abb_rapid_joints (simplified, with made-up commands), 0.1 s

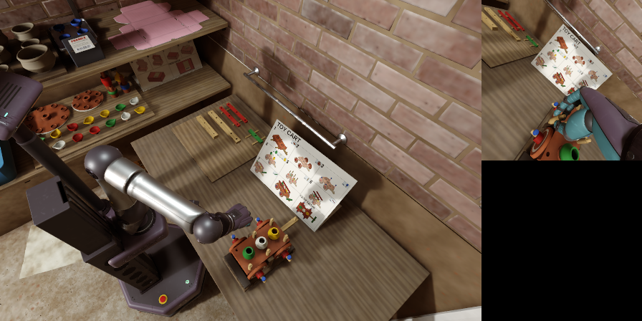R joints 53 9 -13 90 41 75 -86, 352 -320 1023, 3 1 -100, 98 21 3, 5, tips 15 35 124, 24 55 125, 6 55 125, -10 43 56, -22 42 51. Torso joints 524. Base. Camera 169 -610 1865, 34 48 -81, 81 -58 -1
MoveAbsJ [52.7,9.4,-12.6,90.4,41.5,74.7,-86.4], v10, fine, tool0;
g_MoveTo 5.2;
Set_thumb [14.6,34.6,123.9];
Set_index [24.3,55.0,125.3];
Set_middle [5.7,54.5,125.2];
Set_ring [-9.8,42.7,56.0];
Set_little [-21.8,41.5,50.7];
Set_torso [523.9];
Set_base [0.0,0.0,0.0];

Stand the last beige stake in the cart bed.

MoveAbsJ [57.9,13.9,-15.3,85.5,43.1,79.5,-91.4], v400, fine, tool0;
g_MoveTo 0.0;
Set_thumb [15.8,44.6,120.8];
Set_index [22.5,47.9,122.6];
Set_middle [5.5,50.5,123.0];
Set_ring [-10.0,42.2,55.8];
Set_little [-21.5,41.5,50.6];
Set_base [0.0,0.1,0.0];
